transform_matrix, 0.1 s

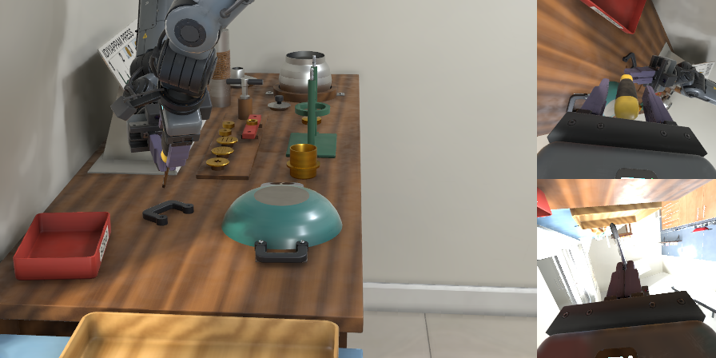R 368 35 164, 22 95 -22, -97 22 0, 5. L 381 93 215, -15 -65 -74, -17 -72 67, 60. Base. Camera 904 1323 643, -46 -82 -35, -87 49 -1
right matrix: -0.048 -0.975 0.218 0.368 -0.214 0.223 0.951 0.035 -0.976 -0.001 -0.219 0.164; gripper: 0.005
left matrix: 0.975 -0.166 -0.149 0.381 -0.222 -0.725 -0.652 0.093 0.000 0.669 -0.744 0.215; gripper: 0.060
base: 0.000 0.000 0.000

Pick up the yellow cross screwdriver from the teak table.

right matrix: -0.047 -0.975 0.218 0.368 -0.213 0.223 0.951 0.035 -0.976 -0.001 -0.218 0.164; gripper: 0.000
left matrix: 0.975 -0.166 -0.147 0.381 -0.221 -0.726 -0.652 0.093 0.001 0.668 -0.744 0.215
